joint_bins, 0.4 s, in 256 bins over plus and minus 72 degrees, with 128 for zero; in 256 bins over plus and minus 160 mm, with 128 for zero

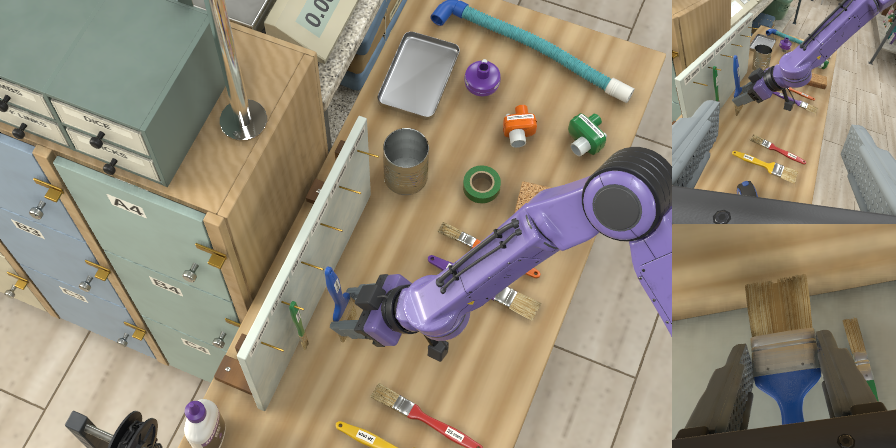R joints 128 30 18 108 32 31 -76, 607 -258 97, 66 0 -75, 0 100 0, 49. L joints 117 73 85 119 135 56 -56, 444 106 437, 17 -92 -36, -98 -20 4, 94. Torso joints 753. Camera 299 275 1682, 22 -37 -90, -91 -41 -5

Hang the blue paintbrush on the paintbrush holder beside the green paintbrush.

125 126 129 123 129 126 128 106 128 128 128 128 128 128 128 255 128
